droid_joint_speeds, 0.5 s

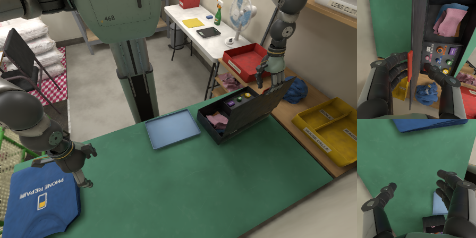R joints 101 43 -118 97 -69 6 -37, 539 -273 269, -1 0 -100, -100 0 1, 88, tips 0 -54 145, 23 51 147, 0 52 147, -23 52 147. L joints 123 86 -127 109 -73 -6 120, 465 505 326, 23 2 -97, -96 -15 -24, 32, tips 0 25 145, 23 -24 147, 0 -24 147, -23 -24 146. Torso joints 906. Base. Camera 828 -50 820, -55 21 -81, 36 93 0

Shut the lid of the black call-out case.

[0.00, 0.00, 0.00, -0.01, 0.00, 0.00, 0.00, 0.30, 0.000, 0.000, 0.000, 0.000, 0.000, 0.000, 0.000, 0.000, 0.000, 0.000, 0.000, 0.000, -0.23, 0.40, 0.29, 0.26, 0.05, -0.07, -0.15, 0.75, 0.000, 0.000, 0.000, 0.000, 0.000, 0.000, 0.000, 0.000, 0.000, 0.000, 0.000, 0.000, 0.002, 0.000, 0.000, 0.000]
